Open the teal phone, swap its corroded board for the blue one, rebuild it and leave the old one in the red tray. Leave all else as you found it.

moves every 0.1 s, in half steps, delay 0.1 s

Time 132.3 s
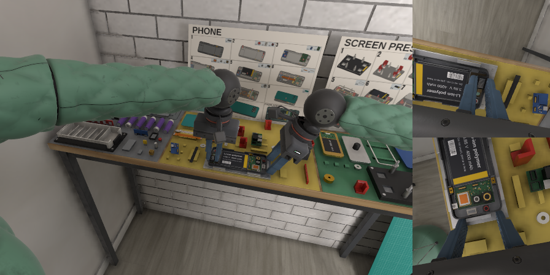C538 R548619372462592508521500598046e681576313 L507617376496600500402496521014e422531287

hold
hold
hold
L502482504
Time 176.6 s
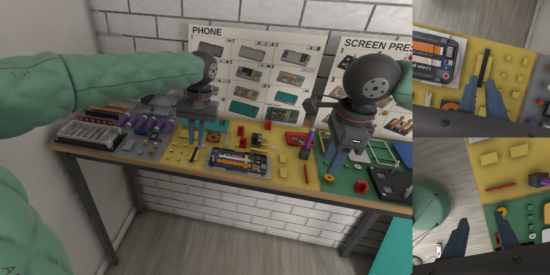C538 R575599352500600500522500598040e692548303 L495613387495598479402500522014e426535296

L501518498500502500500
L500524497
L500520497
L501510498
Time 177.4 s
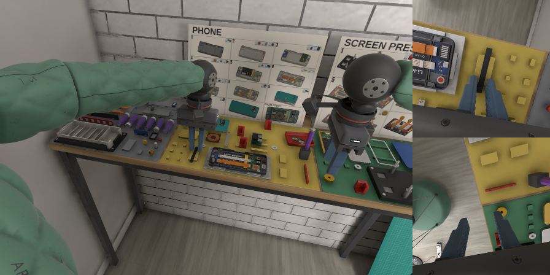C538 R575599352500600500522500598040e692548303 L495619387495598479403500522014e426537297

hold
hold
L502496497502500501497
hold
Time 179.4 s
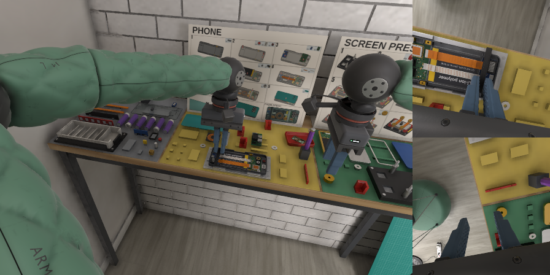C538 R575599352500600500522500598040e692548303 L512615381496598480402500521008e432532300

hold
L504498508
L505500516500498500500
L504506511
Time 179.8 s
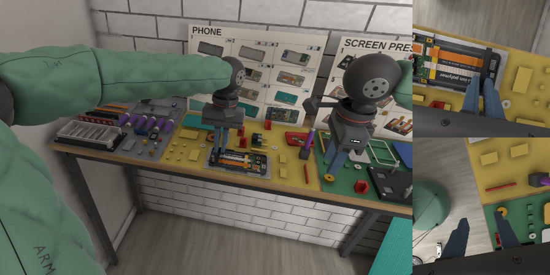C538 R575599352500600500522500598040e692548303 L513615383496598480402500521008e433531300

L502508501
L500506497
L500502497
L501500498
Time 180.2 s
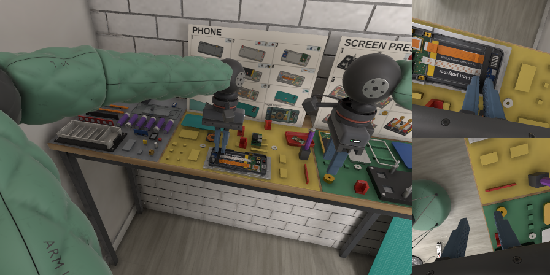C538 R575599352500600500522500598040e692548303 L513617384496598479402500520008e434532302

L501500498500500500505
hold
hold
hold
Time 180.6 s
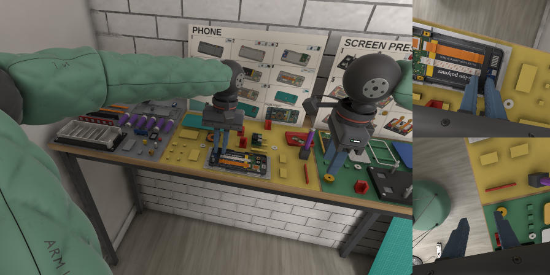C538 R575599352500600500522500598040e692548303 L513618384496598479402500520013e434532302

L502494497502500501500
L502492494506500499500
L500488490511500498497
L496490482518500496500
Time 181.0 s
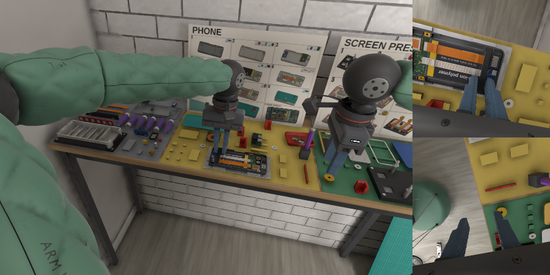C538 R575599352500600500522500598040e692548303 L513617383497599483402500520013e432532300

L497494478524502495497
L497496478524502495497
L499496484518500496500
L500496493508500499497
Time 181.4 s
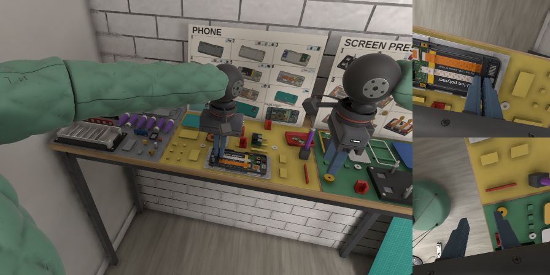C538 R575599352500600500522500598040e692548303 L512616380500600498402500521005e425534294

hold
L502500497
L501502496
L500504497e505512514
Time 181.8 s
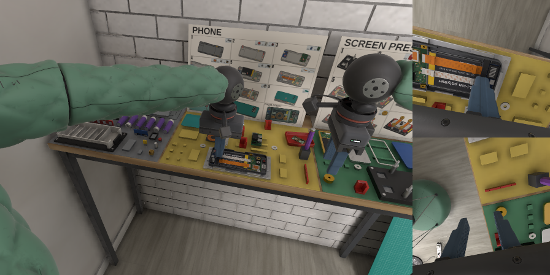C538 R576599353500600500522500598040e692548303 L512617379500600500402500521000e424534292

L501504498
L501506498
L501510498
L501512498
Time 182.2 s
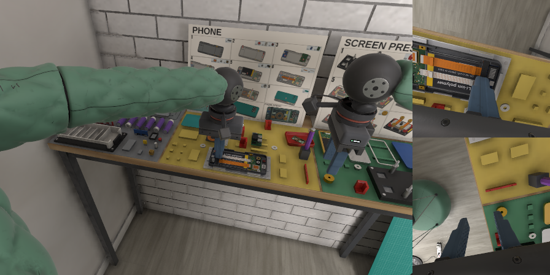C538 R575599352500600500522500598040e692548303 L512618379500600500402500521000e423536292

L501514498
L501514498
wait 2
L501502498
L501490498
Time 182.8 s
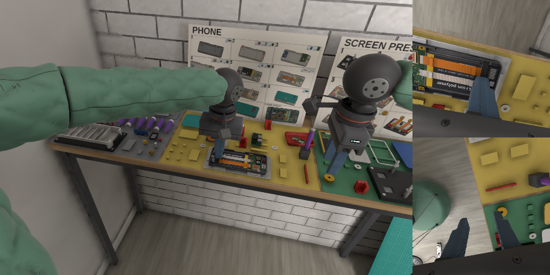C538 R575599352500600500522500598040e692549303 L512618379500600500402500521000e424536293

L504474505497500500500
L508462513492500501500
L516466535474500505500
L522478557454500511514
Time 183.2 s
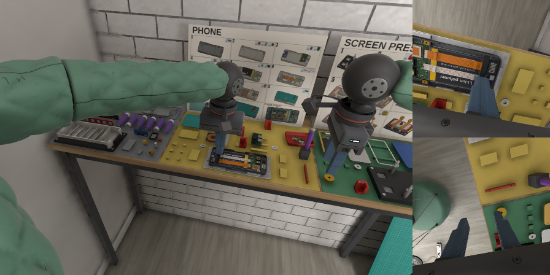C538 R575599353500600500522500598040e692548303 L513614381500600496402500521000e426533294

L530490573445500513500
L531496571446502512500e644516624
L521500551461502508500
L513504530476500505500
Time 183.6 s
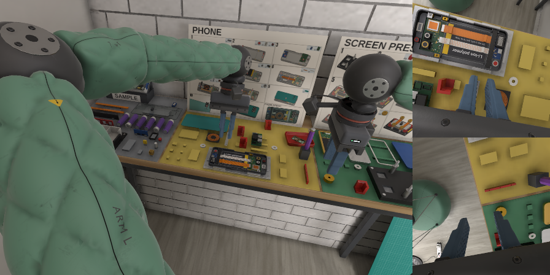C538 R576599353500600500522500598040e692548303 L519612397491590457402500521014e456531319

L504500511
hold
hold
hold
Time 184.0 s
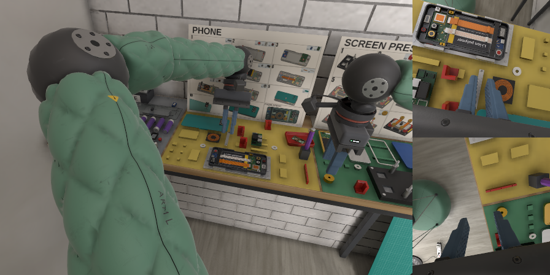C538 R575599352500600500522500598040e692548303 L519612400490587451402500521014e460532321

hold
hold
hold
L498496496
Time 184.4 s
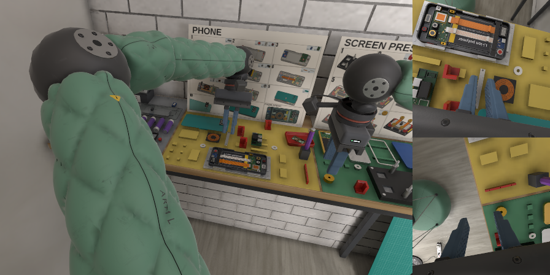C538 R576599353500600500522500598040e692548303 L520613400489587451402500521014e460532322

hold
hold
hold
L501508498
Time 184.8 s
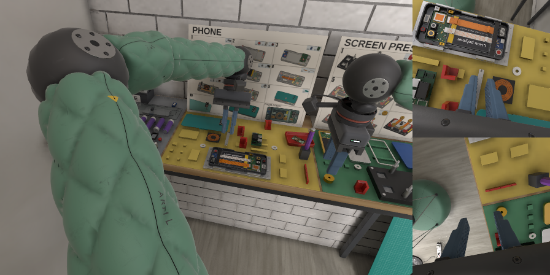C538 R575599352500600500522500598040e692548303 L519613400489587451402500521014e460532321

L501518498
L501522498
L500520497
L501512496
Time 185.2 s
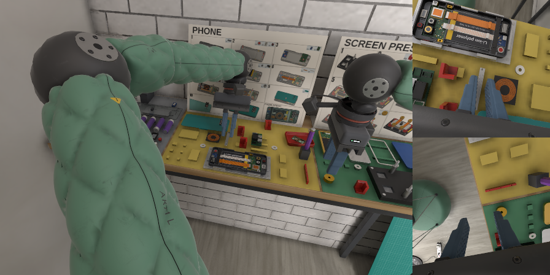C538 R575599352500600500522500598040e692548303 L519616400489587451402500521014e460533322

L502504497
hold
L501498498
L500496497500500500496
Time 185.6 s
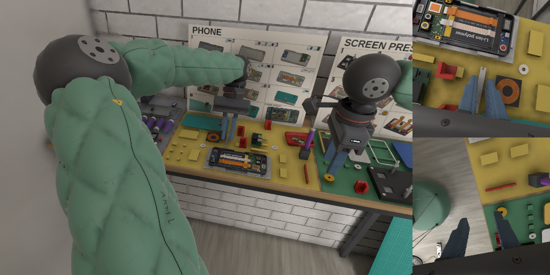C538 R575599352500600500522500598040e692548303 L519619400489587451402500521014e460534323

hold
L501496498
L501496498500500500497
hold
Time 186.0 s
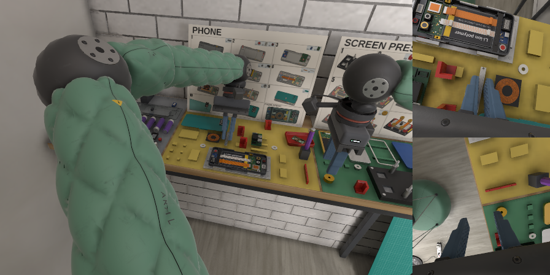C538 R575599352500600500522500598040e692548303 L519619400489587451402500521009e460534323

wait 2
L502494497
L502488497
L503476492
L506466485
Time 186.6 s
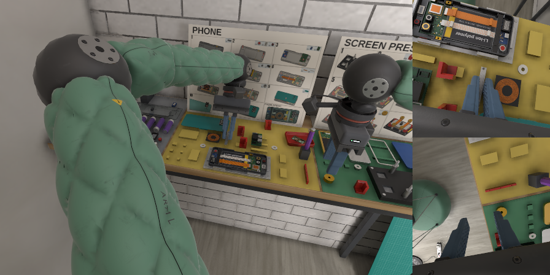C538 R575599352500600500522500598040e692548303 L519618400490587451402500521008e460534323

L519464465
L531466443
L540476427
L544490418
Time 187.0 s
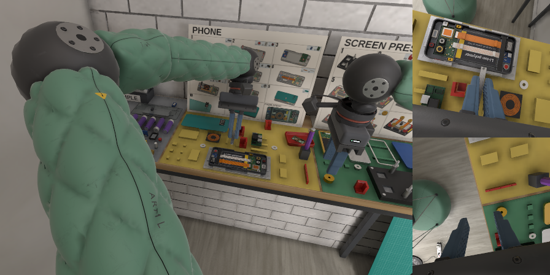C538 R575599352500600500522500598040e692548303 L524611391489587451402500522008e458530319

L544498418500498500500
L540502425
L530510447
L517518470
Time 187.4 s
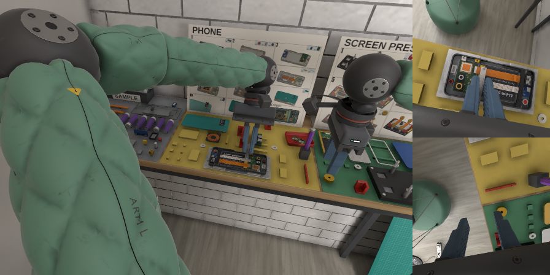C538 R575599352500600500522500598040e692548303 L533612374489587452402500521008e454526314

L508512486
hold
hold
hold
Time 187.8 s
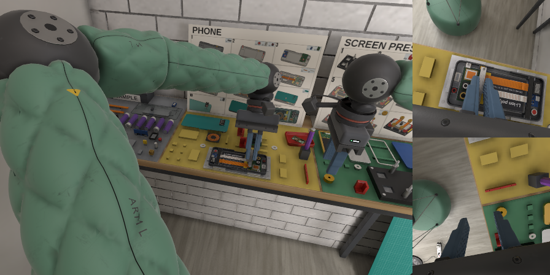C538 R575599352500600500522500598040e692548303 L534614373490587451402500521008e453526314

hold
hold
L502496497
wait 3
L501502496
L500506493
